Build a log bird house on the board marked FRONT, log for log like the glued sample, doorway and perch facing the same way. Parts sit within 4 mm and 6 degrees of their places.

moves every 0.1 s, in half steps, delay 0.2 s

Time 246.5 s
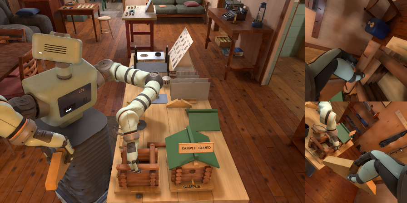C535 R436615344500600500599500512020t513521605i518554605m503554605e355614347 L483675384528596500498500600020t513477604i517445605m503445605e499629475

L498504503504500498500
Rt500510497i500495498 L498506503507502497500
L499508502506504495500
L497510500505502496500
Rt500513497i499493498m500496499 L498512503504502498500
Rt501516495i499490497m500495498 L499510504
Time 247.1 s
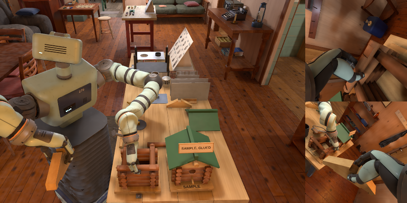C535 R436615344500600500599500512020t513521604i518554605m503554605e355614347 L483677384530595504499496600020t513477604i517445605m503445605e498630474

Rt501518495i499489497m500494498 L499506504
L499502502
hold
Rt502516496i500490497
Rt502514496i500491497
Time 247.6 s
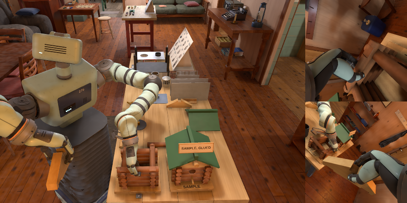C535 R436615344500600500599500512019t512522604i518554605m503554605e355614347 L483680384531595505500494600019t513477604i517445605m503445605e497631473

Rt502513497i500492498m501495499 Lt500489497i500506499m500504499
Rt501512497 Lt500496499i500502499m500501499
Ri499493498 L499498504t500501500i500499500m500499500
Rt501511498m500496498 Lt500501500m500499500
Rt501509498i499494498 L500496503t500502500i500498500m500498500
Rt501508498i500495498 L500488503t500502500i500497500m500498500
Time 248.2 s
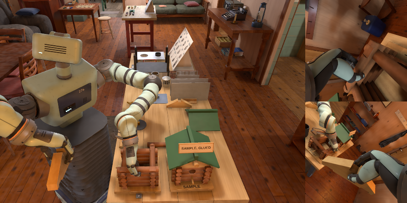C535 R436615344500600500599500512020t512522604i518554605m503554606e355614347 L483680384531595506500494600022t512478604i517444605m503443605e497631473

Rm500497499 L499478504t500505500i500495500m500495500
Rt501509498 L500466510i500495500
Rt501512497i499494498 L508454520499498502500i501497500
Rt501514496i499492498m500495498 L521444547498498506500e522468545
Rt501515496 L534440573499500512500e533466575
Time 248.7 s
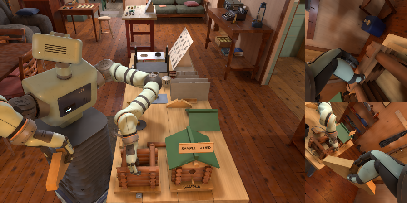C535 R436615344500600500599500512020t513521605i518554605m503554605e355614347 L483676384531595505500494600030t512482604i517439605m503439605e498629474

L544438590497500515500i500500501
Ri500491497 L548444598498500516500
L551460605498500516500
Rt501513497 L553480609498500516500
L551504610500498517500
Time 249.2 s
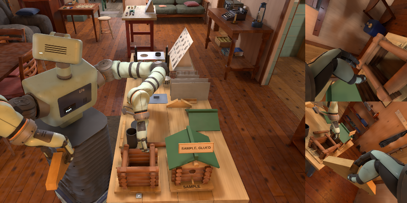C535 R436615344500600500599500512019t513522604i518554605m503554605e355614347 L493661406520598503500497600033t512484604i518438606m503438605e507620502

Ri499492498 L551526608500498517500
Ri499493498 L548550598498500516500
Rt501513497 L543570587500500514500
L533588570499500512500
Rt501512497m501496499 L522600552499500509500
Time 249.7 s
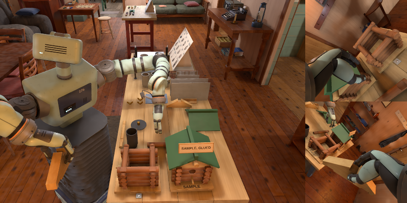C535 R436615344500600500599500512019t512522605i518554605m503554605e355614347 L506666431507600501499500600033t512484604i518438606m503438605e506624528

Ri500493498 L512600531
Rt501511497 L507588517
Ri500494498 L501566508
L498544503
L498522503
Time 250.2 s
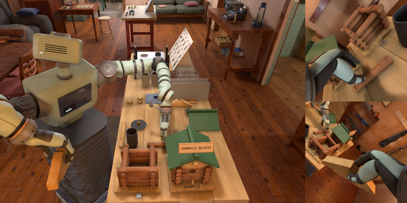C535 R436615344500600500599500512020t512522605i518554605m504554606e355614347 L512691443500600500499500600033t512484604i518438606m503438605e504635538

Ri499493498
Rt501513497m500495498
Ri499492498
hold
hold
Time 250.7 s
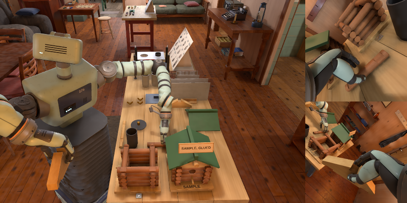C535 R436615344500600500599500512020t513522604i518554605m504554606e355614347 L511698444500600500499500600033t512484604i518438606m503438605e504638538

L498496499
Rt501511497i500493498 L497496498
hold
Rt501510498i500494498m500496498
hold
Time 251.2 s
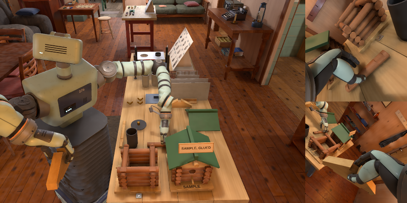C535 R436615344500600500599500512020t513522604i518554605m504554606e355614347 L511698443500600500499500600033t512484604i518438606m503438605e504638538

L499498502
Rt501512497 L499504502
Rt502513497i499493498 L500516503499498502500e502504494
L502524501e503510490
Rm500495499 L500528500500500500500
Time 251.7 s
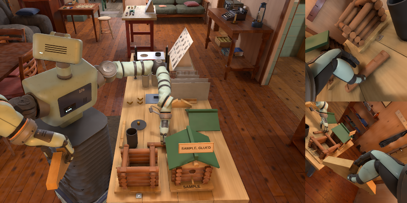C535 R436615344500600500599500512020t513521605i518554605m504554605e355614347 L511699443500600500499500600033t512484604i518438606m503438605e504639537

L499526502
L498516503
L498508503
Rt500511497i500494498m500496498
hold
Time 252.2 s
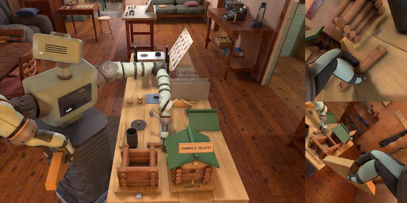C535 R436615344500600500599500512019t513522605i518554605m503554606e355614347 L512706443500600500499500600033t512484604i518438606m503438605e504642537

Rt500510498
Ri500494499
Rt501512497i499493498 Lt500495500i500506500m500505500
L499498502
Li500507500m500505500
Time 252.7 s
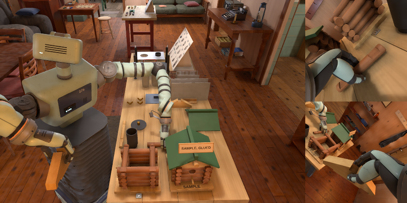C535 R436615344500600500599500512020t513521605i518554605m503554605e355614347 L512706443500600500499500600033t512484604i518438606m503438605e504642537

Rt500511497i500494498 Lt500496500m500504500
Lt500498500m500501500
L497498500t501495499i500505498m500502499
L497486500t501489497i500509497m501503498
Rt501512497i500493498 L499466502t502484495i500511496m501505498
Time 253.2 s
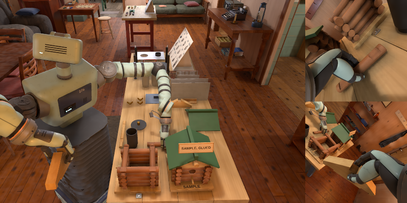C535 R436615344500600500599500512020t513522605i518554605m503554605e355614347 L512706443500600500499500600022t512479605i518444606m503444605e504642537

Rt501513497 L497440498
L489416492i499511497m500505499
L483398486
L476390478
L473390473
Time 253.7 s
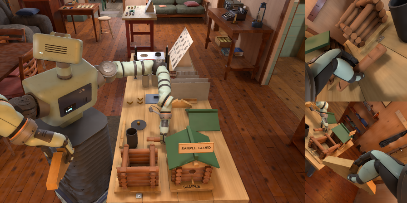C535 R436615344500600500599500512020t513522605i518554605m503554605e355614347 L511695442500600500499500600019t513477604i518446605m504445605e504636537

L468392470
L464394467t501486497i499510497
L461396462500498500500t501487497m500504499
L450416452t501488497
L438450439t501489497i500509497m500503499
